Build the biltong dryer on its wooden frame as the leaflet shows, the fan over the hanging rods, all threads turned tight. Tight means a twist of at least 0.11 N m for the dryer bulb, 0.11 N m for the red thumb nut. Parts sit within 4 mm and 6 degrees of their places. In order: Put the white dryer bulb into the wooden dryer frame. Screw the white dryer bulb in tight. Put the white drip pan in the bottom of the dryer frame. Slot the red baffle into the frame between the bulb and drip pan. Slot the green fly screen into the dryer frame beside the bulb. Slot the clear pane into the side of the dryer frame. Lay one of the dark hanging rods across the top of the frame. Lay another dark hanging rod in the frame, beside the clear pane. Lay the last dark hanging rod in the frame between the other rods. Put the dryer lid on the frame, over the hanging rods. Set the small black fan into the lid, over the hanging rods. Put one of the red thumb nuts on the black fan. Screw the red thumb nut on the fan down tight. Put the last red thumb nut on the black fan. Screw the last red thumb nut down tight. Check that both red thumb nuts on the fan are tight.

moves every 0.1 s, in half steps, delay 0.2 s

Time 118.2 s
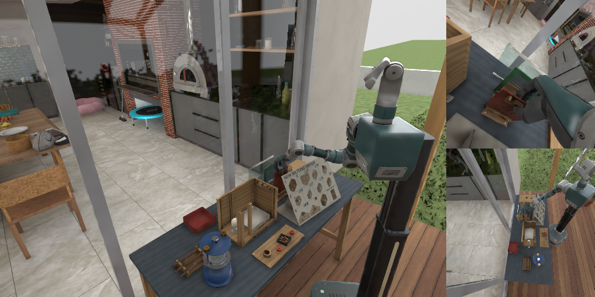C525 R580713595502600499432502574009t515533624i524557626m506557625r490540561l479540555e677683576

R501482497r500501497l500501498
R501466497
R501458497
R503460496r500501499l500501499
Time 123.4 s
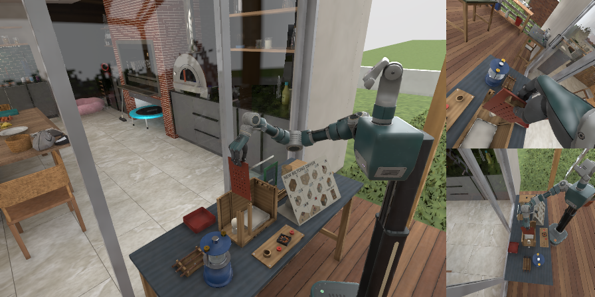C525 R514655524506600493425500434009t515533624i523557626m506557625r490543556l478541551e592649573

R500500496504496503500
hold
R500500496502496504500
hold
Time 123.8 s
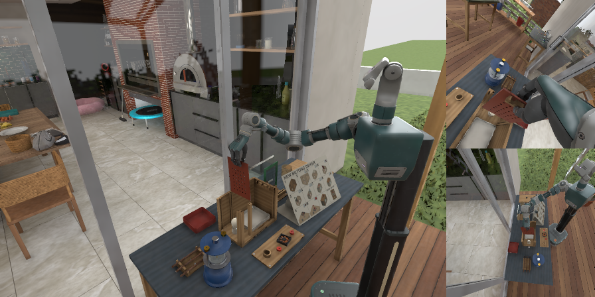C525 R514655524505600495426500432009t515533624i523557626m506557625r490543556l478541551e592649572

hold
hold
R504500498
R504502500
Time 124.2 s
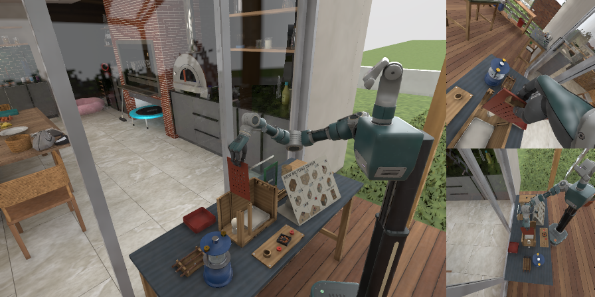C525 R514655524504600495427500432009t515533624i523557626m506557625r490543556l478541551e592649572

R504506500t502520493
R504508498
R503510496
R501508497
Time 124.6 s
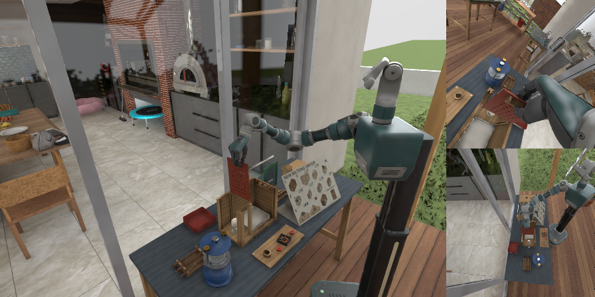C525 R514657525504600495427500432009t514533624i523557626m506557625r490543556l478541551e593650573

R500506500
R498502501
R498500501
hold
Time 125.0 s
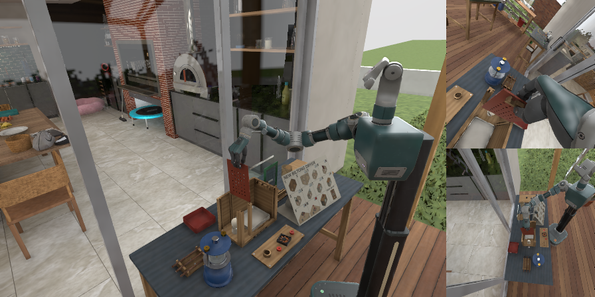C525 R513659525504600495427500432009t514533624i523557626m506557625r490543556l478541551e593650573

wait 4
R501498497502502499500
R500498496
hold
R503498496
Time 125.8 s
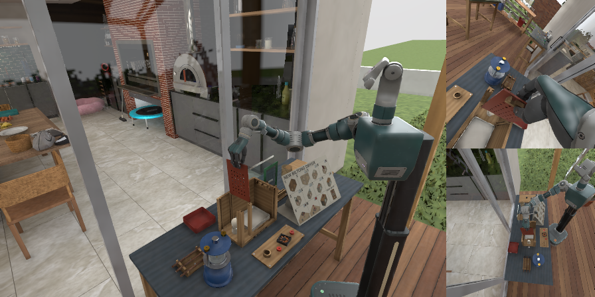C525 R513658525504600496426500432009t514533624i523557626m506557626r490543556l478541551e593650573

hold
hold
R501498497501500502500
R500498496501502502500
hold
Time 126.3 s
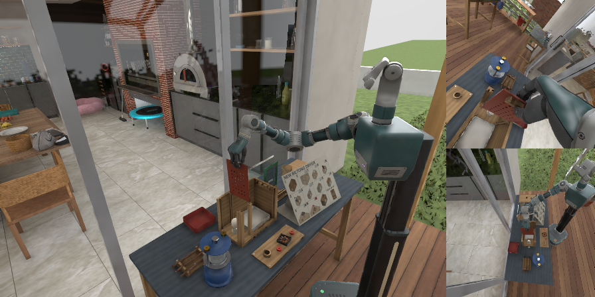C525 R513658525504600496426500432009t514533624i523557626m506557626r490543556l478541551e593650572

hold
R503502496
R504506498
R504508498
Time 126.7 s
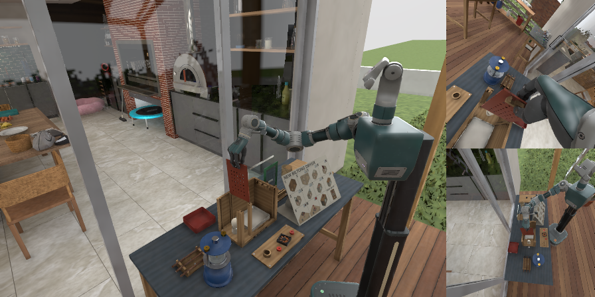C525 R513659525504600496426500433009t514533624i523557626m506557626r490543556l478541551e593650572

R502506499
R501506497
R503508496
hold
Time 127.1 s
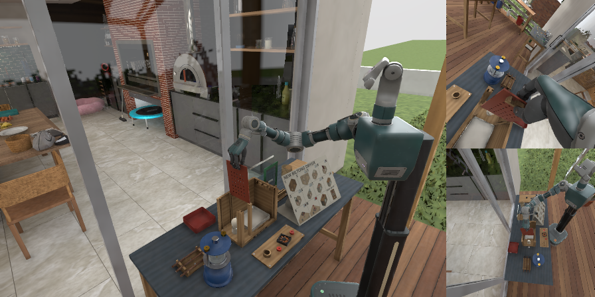C525 R513661525504600496426500433009t514533624i523557626m506557626r490543556l478541551e593651572

hold
hold
R509514491504500504500
R513532487506500508500
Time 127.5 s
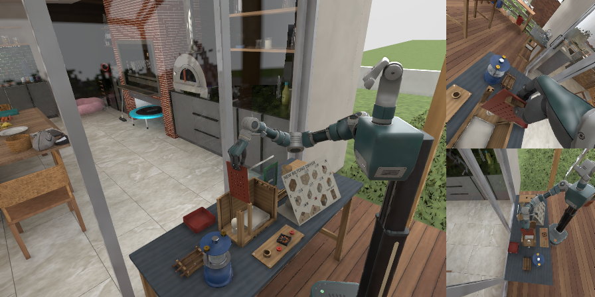C525 R513661525503600496426500433009t514533624i523557626m506557626r490543556l478541551e594651572

R516544483508500507500
R513544487505500506500
R511554490504500504500
R505568493
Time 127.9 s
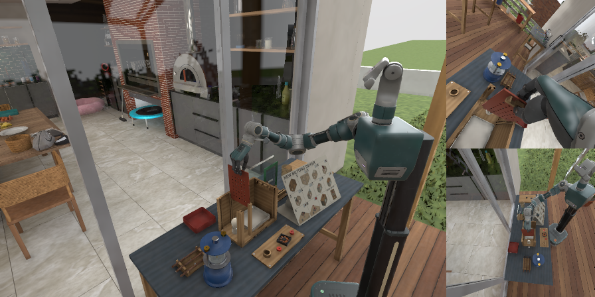C525 R515670522498600501426499433009t514533624i523557626m506557626r490543556l478541551e597656573

R503580496
R501588497501500502500
R502592499
R502592499
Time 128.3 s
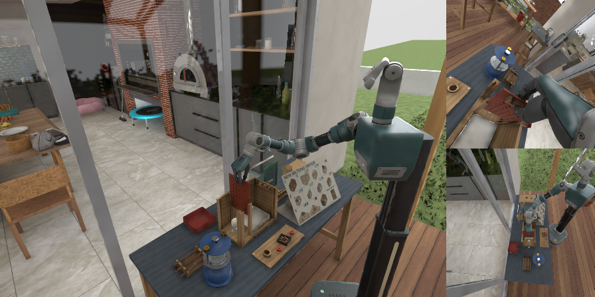C525 R515685522498600502426500433009t514533624i523557626m506557626r490543556l478541551e602663573

R501588497
R501578497
R501560497
R501544497
